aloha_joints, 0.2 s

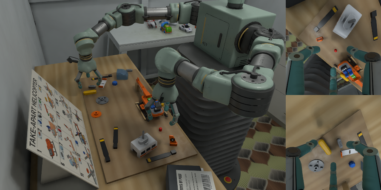R joints 91 24 -108 59 -119 98 -20, 630 -255 74, -1 -19 -98, -90 -43 9, 83, tips 0 -55 147, 41 23 146, -41 24 146. L joints 92 43 -96 123 -124 103 36, 416 177 125, 2 0 -100, 98 -21 1, 79, tips 0 48 147, 41 -24 147, -41 -24 146. Torso joints 355. Base. Camera 733 745 686, -31 -75 -58, -93 37 2
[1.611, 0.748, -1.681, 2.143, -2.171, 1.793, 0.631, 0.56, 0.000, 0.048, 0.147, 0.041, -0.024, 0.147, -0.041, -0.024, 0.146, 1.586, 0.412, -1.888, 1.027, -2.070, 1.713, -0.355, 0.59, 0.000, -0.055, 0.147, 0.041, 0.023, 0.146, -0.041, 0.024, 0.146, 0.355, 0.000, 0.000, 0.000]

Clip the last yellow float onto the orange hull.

[1.691, 0.848, -1.764, 2.044, -2.100, 1.733, 0.084, 0.56, 0.000, 0.049, 0.147, 0.041, -0.024, 0.147, -0.041, -0.024, 0.146, 1.564, 0.381, -1.896, 0.974, -2.077, 1.699, -0.364, 0.58, 0.000, -0.050, 0.147, 0.043, 0.024, 0.146, -0.042, 0.025, 0.147, 0.355, 0.000, 0.000, 0.000]
